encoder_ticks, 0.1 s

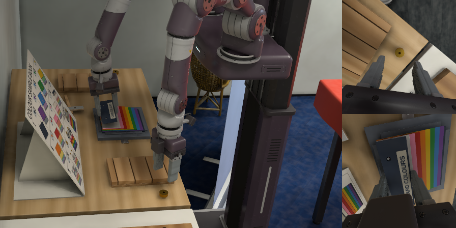R joints -26 56 32 66 7 34 109, 422 3 59, -16 0 -99, -99 0 16, 47. L joints 42 45 28 104 2 4 -17, 304 404 86, -1 -1 -100, -44 90 0, 56. Torso joints 829. Base. Camera 627 1668 996, -22 -85 -49, -98 20 9
1755,2688,2413,2803,2127,2431,3293,47,2520,2559,2365,3229,2066,2092,1853,56,829,0,0,2048

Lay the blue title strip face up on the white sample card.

1751,2674,2427,2819,2125,2399,3298,37,2521,2558,2366,3230,2067,2091,1851,56,829,0,0,2048
